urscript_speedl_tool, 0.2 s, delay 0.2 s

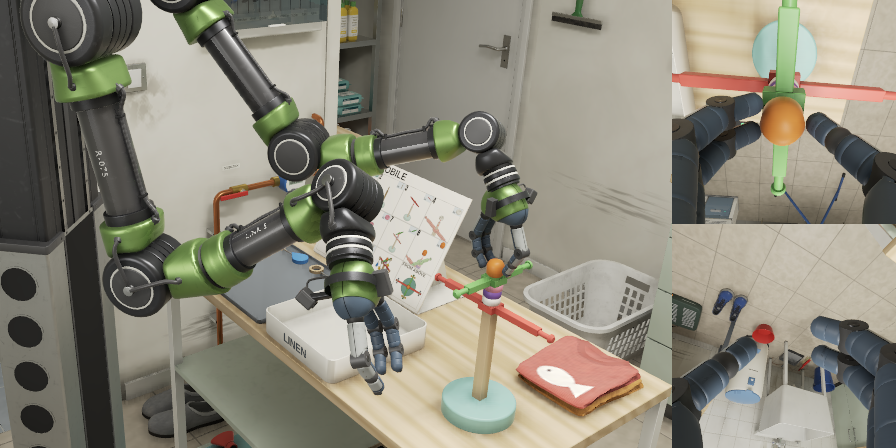R 79 587 873, 33 93 -19, 32 9 94, 38, tips 0 -28 145, 12 27 147, -12 27 146. L 312 639 1304, 0 100 1, 60 1 -80, 31, tips 0 25 146, 12 -23 147, -12 -24 147. Base. Camera 964, 1 40 92, 100 -3 0

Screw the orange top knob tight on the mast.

speedl(in_tool([0.000, 0.000, 0.000, 0.00, 0.00, 0.00]), a=5) # right
rq_move(178) # right
set_thumb([0.000, 0.000, 0.000]) # right
set_index([0.000, 0.000, 0.000]) # right
set_middle([0.000, 0.000, 0.000]) # right
speedl(in_tool([0.000, 0.000, 0.000, 0.01, -0.01, 1.06]), a=5) # left
rq_move(233) # left
set_thumb([0.000, -0.015, -0.009]) # left
set_index([0.000, 0.005, -0.004]) # left
set_middle([0.000, 0.007, -0.008]) # left
set_base([0.000, 0.000, 0.00])
